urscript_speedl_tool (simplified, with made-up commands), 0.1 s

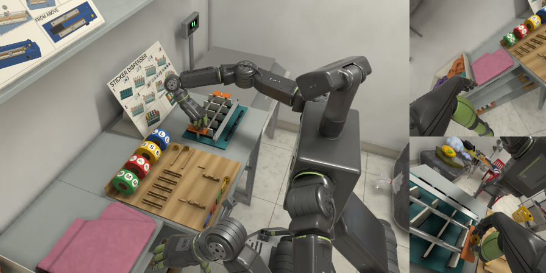R -29 927 1072, 1 100 1, 88 0 -48, 17, tips 15 29 124, 24 63 125, 6 61 125, -10 43 56, -22 42 51. L -49 773 378, 1 100 0, 95 -1 -31, 96, tips 15 12 123, 21 -106 124, 4 -106 125, -13 -107 122, -28 -104 102. Base. Camera 1792, 0 68 73, 100 0 0

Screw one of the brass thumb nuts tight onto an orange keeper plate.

right: speedl(in_tool([-0.002, 0.001, 0.013, 0.00, 0.00, 0.00]), a=5)
right: rq_move(248)
right: set_thumb([0.000, 0.000, 0.000])
right: set_index([0.000, 0.000, 0.000])
right: set_middle([0.000, 0.000, 0.000])
right: set_ring([0.000, 0.000, 0.000])
right: set_little([0.000, 0.000, 0.000])
left: speedl(in_tool([0.000, 0.000, 0.000, 0.00, 0.00, 0.00]), a=5)
left: rq_move(0)
left: set_thumb([0.000, 0.000, 0.000])
left: set_index([0.000, 0.000, 0.000])
left: set_middle([0.000, 0.000, 0.000])
left: set_ring([0.000, 0.000, 0.000])
left: set_little([0.000, 0.000, 0.000])
set_base([0.000, 0.000, 0.00])
